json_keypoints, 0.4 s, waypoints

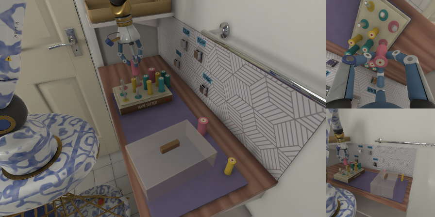R 367 360 167, 10 -5 -99, -28 96 -7, 27, tips 0 -22 146, 19 11 146, -18 10 146. Base. Camera 430 -358 523, 5 75 -66, 99 -10 -3
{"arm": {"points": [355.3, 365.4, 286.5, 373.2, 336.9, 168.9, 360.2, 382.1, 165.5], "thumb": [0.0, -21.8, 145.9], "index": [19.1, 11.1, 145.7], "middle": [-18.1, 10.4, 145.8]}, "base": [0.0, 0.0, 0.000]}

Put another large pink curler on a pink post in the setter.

{"arm": {"points": [357.0, 365.4, 267.3, 372.8, 344.1, 149.2, 363.9, 375.1, 146.8], "thumb": [0.0, -10.8, 141.5], "index": [5.0, 2.9, 138.7], "middle": [-4.2, 2.2, 138.6]}, "base": [0.0, 0.1, 0.000]}
